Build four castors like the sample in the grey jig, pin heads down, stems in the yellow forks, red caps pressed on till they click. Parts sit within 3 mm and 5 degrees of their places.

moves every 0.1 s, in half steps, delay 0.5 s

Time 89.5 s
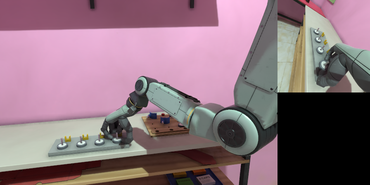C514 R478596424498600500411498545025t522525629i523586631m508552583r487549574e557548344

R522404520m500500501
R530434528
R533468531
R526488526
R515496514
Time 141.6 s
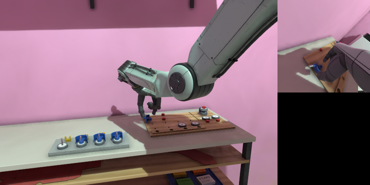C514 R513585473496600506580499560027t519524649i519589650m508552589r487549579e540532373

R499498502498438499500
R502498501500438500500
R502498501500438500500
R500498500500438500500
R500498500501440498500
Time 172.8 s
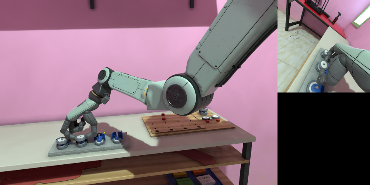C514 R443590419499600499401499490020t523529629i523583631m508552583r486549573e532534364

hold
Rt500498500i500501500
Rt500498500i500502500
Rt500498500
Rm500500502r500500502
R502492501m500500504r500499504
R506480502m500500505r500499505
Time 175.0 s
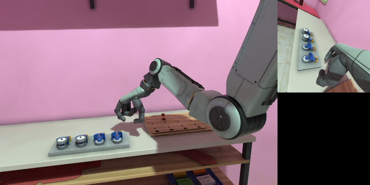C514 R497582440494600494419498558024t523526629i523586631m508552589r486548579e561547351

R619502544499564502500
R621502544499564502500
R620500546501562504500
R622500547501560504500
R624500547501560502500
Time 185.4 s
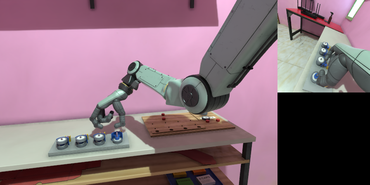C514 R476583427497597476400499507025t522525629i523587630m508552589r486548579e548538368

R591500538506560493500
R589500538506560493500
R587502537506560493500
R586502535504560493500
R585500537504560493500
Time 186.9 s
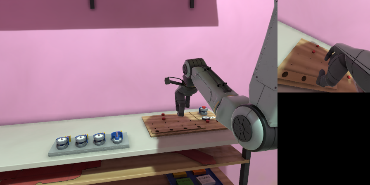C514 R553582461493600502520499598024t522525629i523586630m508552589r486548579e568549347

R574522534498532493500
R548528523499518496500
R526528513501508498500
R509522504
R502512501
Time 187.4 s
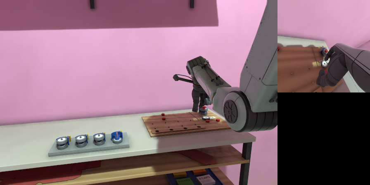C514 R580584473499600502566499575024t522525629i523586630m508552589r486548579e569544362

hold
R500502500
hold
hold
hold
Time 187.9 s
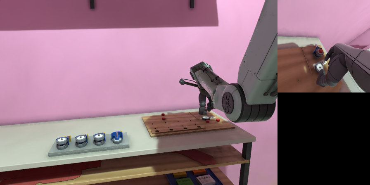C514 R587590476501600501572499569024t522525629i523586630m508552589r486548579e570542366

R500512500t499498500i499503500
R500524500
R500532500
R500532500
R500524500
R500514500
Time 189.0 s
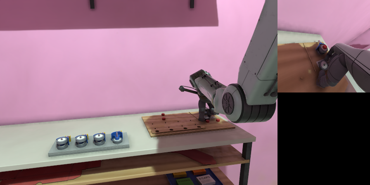C514 R587598476501600501572499569028t522524629i522589630m508552589r486548579e570542366

Rt501505500i501495500
R499504498t500504500i500495500
Ri500495500
Ri500498500
Rt500499499i500498499m500500499
Rm500500497r500500497
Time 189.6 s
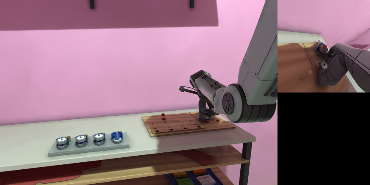C514 R587598477501600501572498569023t522527629i523587631m508552589r486548579e570542366

Rt500501499i500497499m500500496r500500496
R498500499m500500496
R498492499m500500497r500501497
R498480499m500500497
R493458496r500501498
R480434491
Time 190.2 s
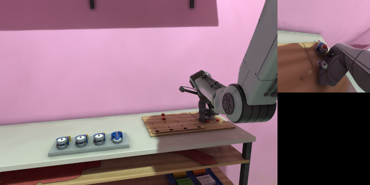C514 R587599477501600501572498569021t522528628i523584630m508552587r486548578e570542365

R456428478500486500500
R425438464500464500500
R404456454498448499500
R397478450498438499500
R397494450500434500500
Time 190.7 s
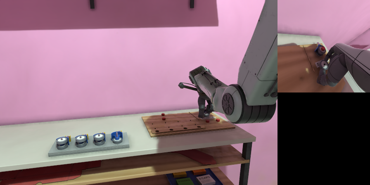C514 R585590475501600501572498569020t522529628i523583630m508552583r486550573e570542365

R403500454499432502500
R408500457499432502500
R412500458499432502500
R414502459499432502500
R415500461499432502500
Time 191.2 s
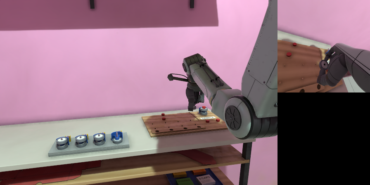C514 R560580463502600502532498595020t522529628i523583630m508552583r486550573e567548351

R417500462499432502500
R418500460498432501500
R416500459498432501500
R415500461499434504500
R411500460499434504500
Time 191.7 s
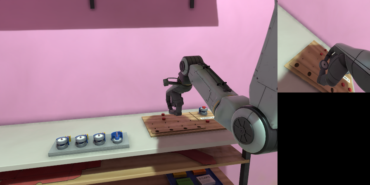C514 R536580452501600502468498595020t522529628i523583630m508552583r486550573e567550343

R410500458498432501500
R404500456498432501500
R398500455499434502500
R401502453499438502500
R406506455499446502500
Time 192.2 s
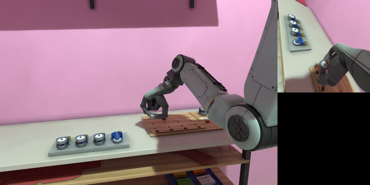C514 R515580442499600502422499562020t522529628i523583630m508552583r486550573e565549346

R423512463498460501500
R443516475498476501500
R465516485499488502500
R484514492
R497510497
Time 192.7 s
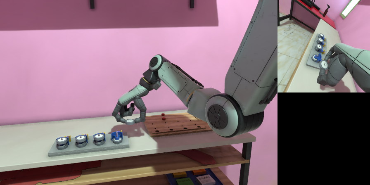C514 R489580429499600501400499506020t522529628i523583630m508552583r486550573e556545356

R500506500
hold
hold
hold
R501506498498500499500
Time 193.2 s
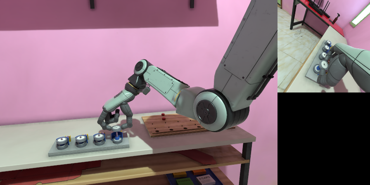C514 R478584424499600500401499490020t522529628i523583630m508552583r486550573e550543359

R502514499
R502516501
R500516500
R500516500
R501512498
R501506498
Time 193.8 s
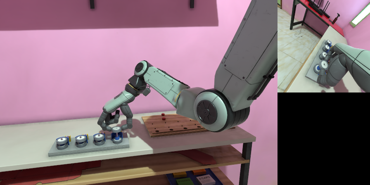C514 R478586423499600499401499490020t522529628i523583630m508552583r486550573e550543359

R500502500
hold
hold
Rt501501500
Ri500499500
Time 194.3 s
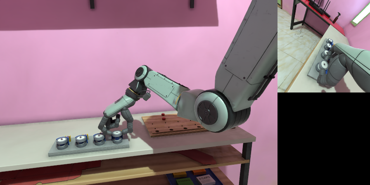C514 R478590423499600499401499490020t522529628i523583630m508552583r486550573e551543358

Rt500499500i500501500
hold
Rt499499500i500501500
Rt500498500i500501500
Rt500498500i500502500
hold
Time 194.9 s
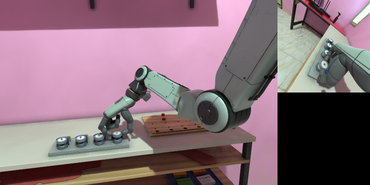C514 R478590424499600499401499490020t523529629i523584630m508552583r486550573e551543358

R500498500m500500503r500499503
R503486503m500500505r500499505
R510474509m500500505r500499505
R528470528498508499500m500500504
R549472550498522499500r500500502
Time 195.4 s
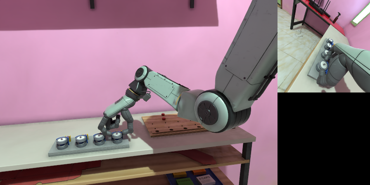C514 R478590424499600499401499490023t522526629i523586630m508552583r486550573e551543358

R568480572500538500500
R581490583500552500500
R587496585500562500500
R583498584502566499500
R581500583502568499500
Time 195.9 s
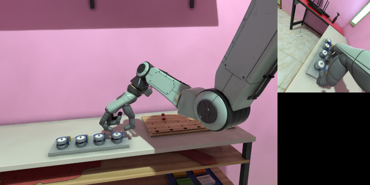C514 R481585427499600499400499492024t522526629i523587630m508552588r486548579e551542360

R580502583502568499500
R583502586502568499500
R583502586504566499500
R580508583504558499500
R570514572503546497500
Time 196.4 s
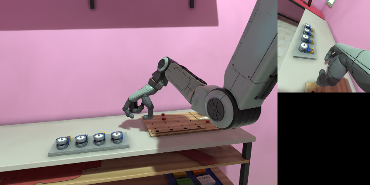C514 R502582449498600499409499541024t522526629i523587630m508552589r486549580e559543361

R550522553503530497500
R532528535502516499500
R516526517502508499500
R505516505
R500508500
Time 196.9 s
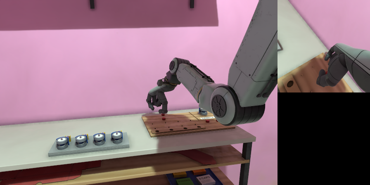C514 R527584474498600501453498588024t522526629i523587630m508552589r486549580e563541367

hold
R498502499
hold
hold
hold
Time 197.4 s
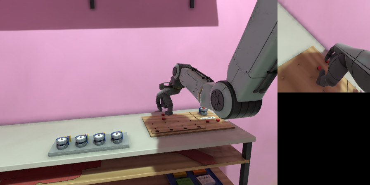C514 R533589481499600502464498593024t522526629i523587630m508552589r486549580e564540369

R500506500t500504500i500497500
R500512500t500505500i500495500
R500514500
R500512500t500503500i501495500
R500512500
R501514498i500498500
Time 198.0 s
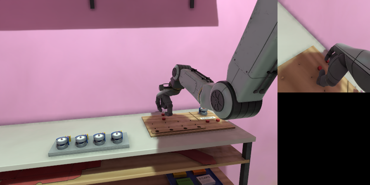C514 R533590481499600503464497593024t522526629i523587630m508552589r486549580e564540368

R501514498t500499500i500498500
R500514500t501505498i501493498m500500498r500500498
R500512500t500501500i500501500m500500501r501500500
R500512500i500502500
R500512500i499504501r500500501
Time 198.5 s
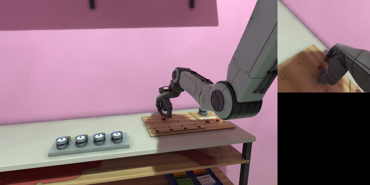C514 R533594481499600502464497593015t522532629i523580630m508552589r486549580e564540368

R500510500
R500506500
hold
hold
Rt500503500i500497500
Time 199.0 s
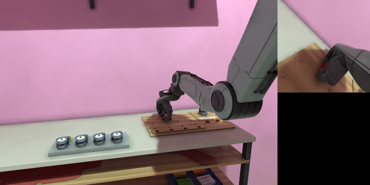C514 R533597481499600502464497593012t523534628i523578630m508552589r487548579e564540368

Rt500505500i501495500
hold
Ri501495500
Ri500496500
Rt500502500i500496500
Rt500502500i500496500
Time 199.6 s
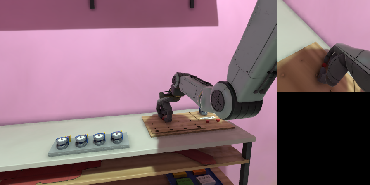C514 R533599481499600503464497593012t522534629i523578630m508552590r487548580e564540368

Rt500499500i500500501
Rt500500499i500499499m500500498r500500499
Rm500500497r500500497
Rt500502500i500498500m500500496
R500498500m500500497r500500497
R500492500m500500498
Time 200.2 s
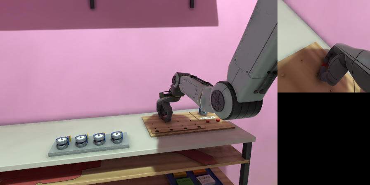C514 R533598481499600503464497593005t522538629i524572631m508552590r487548580e564540368

R500482500m500500498
R495462497t500502499i500498499
R486438490
R464428478500496500500
R434432460498490499500
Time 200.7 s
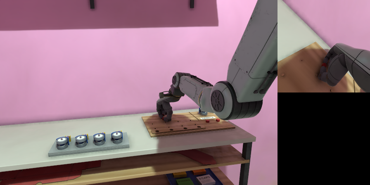C514 R533598481499600502464497593005t522538629i524571631m508552586r487549576e564540368

R412450448498486499500
R400474441500482500500
R395490437500480500500
R395498437498478501500
R396500438498478501500
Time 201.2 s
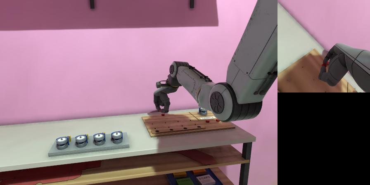C514 R527584477499600503462497592004t522538628i524571631m508552584r487549576e562541367

R395500437499476502500
R395500437499474502500
R395500437500474500500
R396500440500474500500
R396500440498474501500
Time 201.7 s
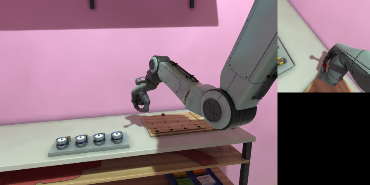C514 R500579460499600502446498584004t522538628i524571631m508552584r487549575e555543361

R396500438498476501500
R396498438499478502500
R396498438499478502500
R397500436499478502500
R400502441499480502500
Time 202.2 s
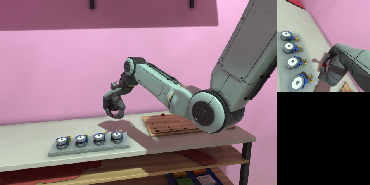C514 R470579443499600502427498568004t522538628i524571631m508552584r487549575e547542357

R409508445499484502500
R425512454499488502500
R447516467
R469516484499498502500
R489512495
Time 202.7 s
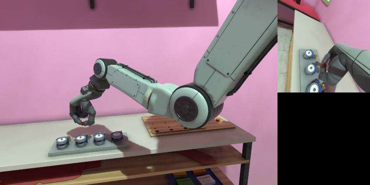C514 R439579424499600501413498550004t522538628i524571631m508552584r487549575e532537356

R498510499
hold
R501502498
hold
R500500500
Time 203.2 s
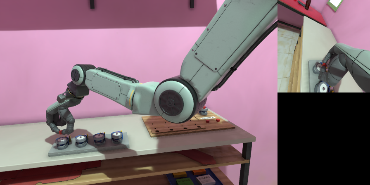C514 R426583416498600501411498545004t522538628i524571631m508552584r487549575e525534356

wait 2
R500508500
R499514498501500502500
R499514498
R501512498
R500510500
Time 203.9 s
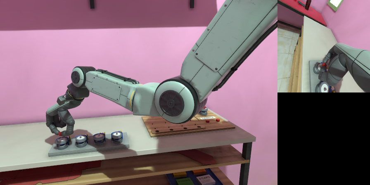C514 R426584416498600501411498545004t522538628i524571631m508552584r487549575e526535355

R500510500
R500506500
hold
hold
Rt500501500i500499500
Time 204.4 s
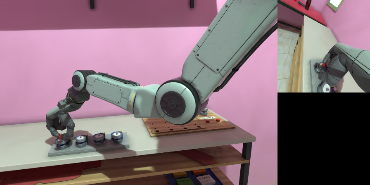C514 R426587416497600502411496545004t522538628i524571631m508552584r487549575e526535355

Rt500500501i500499500
Rt500499500i500501500
hold
Rt500499500i500502500
Rt500498500
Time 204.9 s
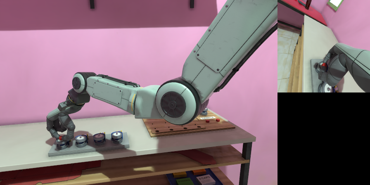C514 R426588416497600502411496545004t522538628i524571631m508552584r487549575e526535355

Rt500494500i499505500
Rt500495500i499507500m500500503r500500502
Rt500498500m500500504r500500503
Rm500500504r500500503
R500494500m500500503r500500502
R500486500
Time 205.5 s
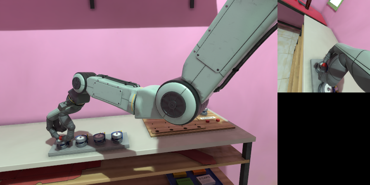C514 R426588416497600502411496545007t522536629i524573631m508552584r487549575e526535355

R500480500r500500501
R500480500
R496484501
R491492504499500498500
R486496507499500496500
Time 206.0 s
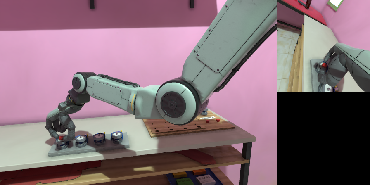C514 R426588416497600502411496545014t522533629i523580631m508552589r487548579e526535355

R483498510499500496500
R485502510499500498500
R488506507499500498500
R493508504
R498510501
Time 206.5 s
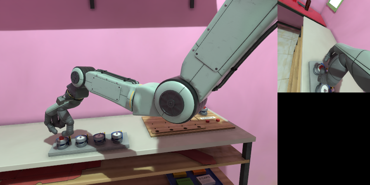C514 R424584416498600501411498545014t522533629i523580631m508552589r487548580e524533356

R502512501
R502514499
R503518497
R505524495
R505530495
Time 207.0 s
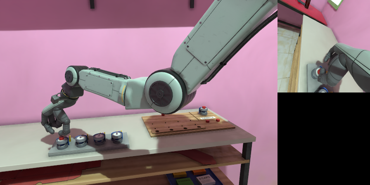C514 R421585418500600500411500545014t522533629i523580631m508552589r487548580e520530359

R505534495t501498503
R505534495
R503532497t501497505
R503532497t501496506
Rt501495506
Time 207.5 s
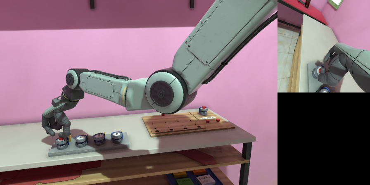C514 R422587418500600500411500545012t522535626i523580631m508552589r487548580e520530358

Rt502494507
R502528499t502494508
R501522498t502493508
R500514500t501493508
R498506499t501492507
